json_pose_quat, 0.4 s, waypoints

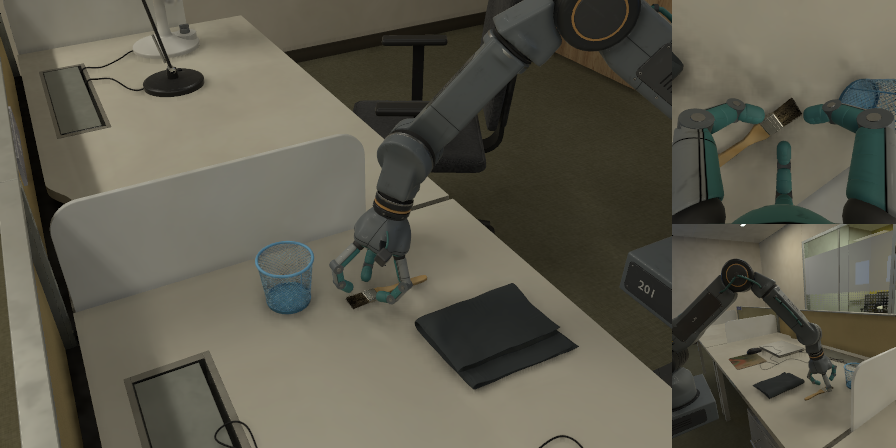R 602 -253 23, 32 0 -95, 47 -87 16, 47, tips 0 -32 133, 27 16 133, -27 16 133. Camera 983 522 758, -33 -75 -57, -91 42 -4
{"arm": {"position": [0.602, -0.253, 0.023], "rotation": [0.043, 0.954, 0.253, 0.158], "gripper": 0.047, "thumb": [0.000, -0.032, 0.133], "index": [0.027, 0.016, 0.133], "middle": [-0.027, 0.016, 0.133]}}

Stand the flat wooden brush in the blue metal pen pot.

{"arm": {"position": [0.604, -0.257, 0.012], "rotation": [0.042, 0.953, 0.257, 0.157], "gripper": 0.048, "index": [0.028, 0.016, 0.132], "middle": [-0.028, 0.016, 0.132]}}
